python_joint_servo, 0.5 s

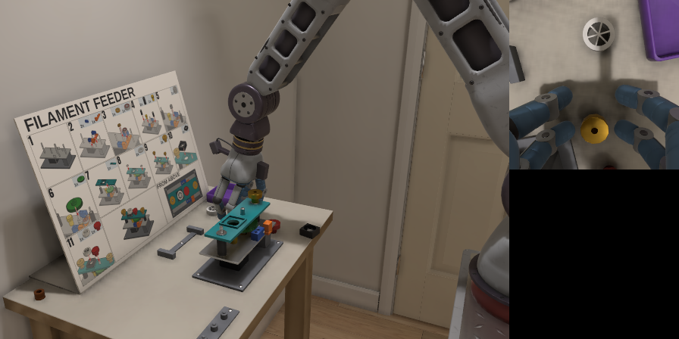R joints 5 30 115 -1 25 97, 830 -46 27, 17 -3 -98, -18 -98 -1, 37, tips 18 -27 147, 18 27 146, -18 27 147, -18 -27 147. Torso joints 383. Base. Camera 396 762 495, 41 -83 -37, -90 -44 -1
arm.servo_j([0.081, 0.525, 2.005, -0.026, 0.436, 1.693])
arm.gripper.move(0.037)
arm.move_thumb(0.018, -0.027, 0.147)
arm.move_index(0.018, 0.027, 0.146)
arm.move_middle(-0.018, 0.027, 0.147)
arm.move_ring(-0.018, -0.027, 0.147)
torso.move(0.383)
base.move(0.000, 0.000, 0.000)

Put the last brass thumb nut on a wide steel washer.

arm.servo_j([0.081, 0.531, 2.006, -0.027, 0.429, 1.694])
arm.gripper.move(0.019)
arm.move_thumb(0.018, -0.015, 0.147)
arm.move_index(0.018, 0.017, 0.146)
arm.move_middle(-0.018, 0.016, 0.147)
arm.move_ring(-0.018, -0.016, 0.147)
